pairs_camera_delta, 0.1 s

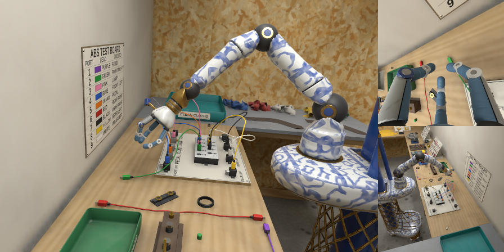R -166 53 986, -67 74 -5, 51 52 68, 27, tips 0 -22 147, 19 10 147, -18 10 147. Base. Camera 516, 8 -95 -31

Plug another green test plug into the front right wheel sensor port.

position x=-12 y=+49 z=+13 rotation rx=-8.7 ry=+2.4 rz=+1.7 grip=+1 thumb thumb_x=+0 thumb_y=+0 thumb_z=+0 index index_x=+0 index_y=+0 index_z=+0
